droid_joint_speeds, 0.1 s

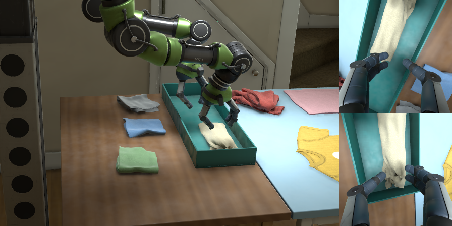R joints -11 10 71 16 -105 5, 491 -81 110, 23 24 -94, 97 0 24, 41, tips 0 -30 145, 12 28 147, -12 28 146. L joints -13 3 81 25 -104 25, 448 74 117, 23 -18 -96, -94 -28 -18, 30, tips 0 24 145, 12 -23 147, -12 -23 147. Torso joints 811. Base. Camera 34 -1543 788, 18 90 -39, 98 -18 4

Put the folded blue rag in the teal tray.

[0.00, 0.00, 0.00, 0.00, 0.00, 0.00, 0.68, 0.000, 0.000, 0.000, 0.000, 0.000, 0.000, 0.000, 0.000, 0.000, 0.00, -0.25, 0.28, 0.23, 0.13, 0.63, 0.76, 0.000, 0.000, 0.000, 0.000, 0.000, 0.000, 0.000, 0.000, 0.000, 0.000, 0.000, 0.000, 0.00]
